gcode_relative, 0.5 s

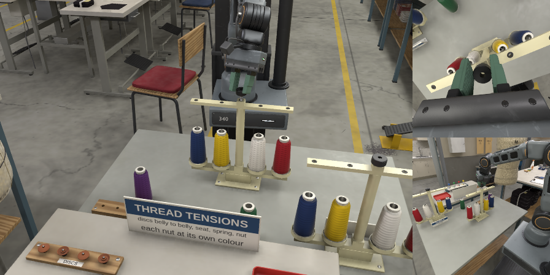R 520 24 1112, 39 -15 -91, -36 -93 0, 28. Camera 1496 58 1566, -84 -11 -53, -12 99 -2

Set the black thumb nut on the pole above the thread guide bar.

G91 G1 X-0.4 Y0.0 Z-10.9 A0.0 B0.0 C0.0 S22.6
